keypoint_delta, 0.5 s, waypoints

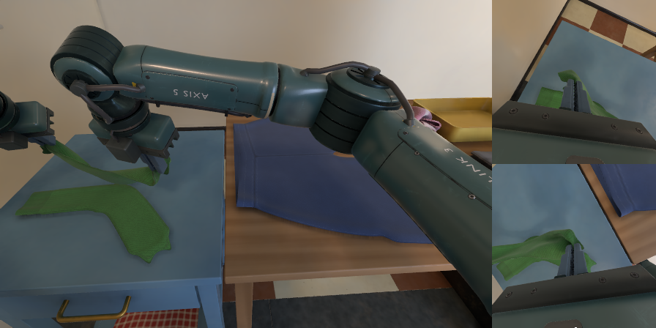R -163 268 348, 3 94 35, 97 6 -25, 3. L -421 264 430, -16 76 63, 97 0 25, 3. Base. Camera 1204, 0 61 80, 100 0 0

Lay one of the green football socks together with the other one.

R482561455506499500498499502 L482561455504499503495499501 B500500500
